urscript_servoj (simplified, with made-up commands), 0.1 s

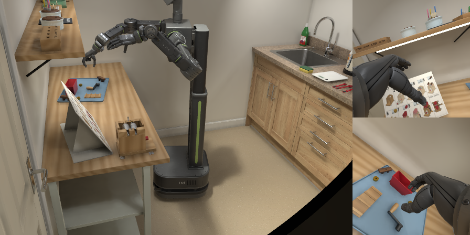R joints 91 9 -99 71 58 -63 67, 645 35 199, 4 0 -100, 99 12 4, 40, tips 12 13 105, 20 65 105, 5 65 105, -8 34 55, -18 33 50. L joints 133 114 -89 118 84 -66 37, 392 499 451, 56 -25 -79, -79 -45 -42, 81, tips 13 10 103, 18 -89 104, 3 -90 105, -11 -90 102, -24 -88 86. Torso joints 809. Base. Camera 162 2149 924, -5 -88 -47, -100 4 2
right: servoj([1.5939, 0.1586, -1.7263, 1.2479, 1.0105, -1.0940, 1.1647])
right: rq_move(130)
right: set_thumb([0.012, 0.013, 0.105])
right: set_index([0.020, 0.065, 0.105])
right: set_middle([0.005, 0.065, 0.105])
right: set_ring([-0.008, 0.034, 0.055])
right: set_little([-0.018, 0.033, 0.050])
left: servoj([2.3187, 1.9958, -1.5516, 2.0654, 1.4673, -1.1541, 0.6456])
left: rq_move(0)
left: set_thumb([0.013, 0.010, 0.103])
left: set_index([0.018, -0.089, 0.104])
left: set_middle([0.003, -0.090, 0.105])
left: set_ring([-0.011, -0.090, 0.102])
left: set_little([-0.024, -0.088, 0.086])
set_torso([0.809])
set_base([0.000, 0.000, 0.0000])

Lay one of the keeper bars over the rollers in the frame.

right: servoj([1.5955, 0.1557, -1.7269, 1.2505, 1.0085, -1.0982, 1.1691])
right: rq_move(131)
right: set_index([0.020, 0.066, 0.105])
right: set_middle([0.005, 0.066, 0.106])
right: set_little([-0.017, 0.033, 0.050])
left: servoj([2.3199, 2.0006, -1.5503, 2.0625, 1.4715, -1.1543, 0.6386])
set_base([0.008, -0.046, -0.0752])
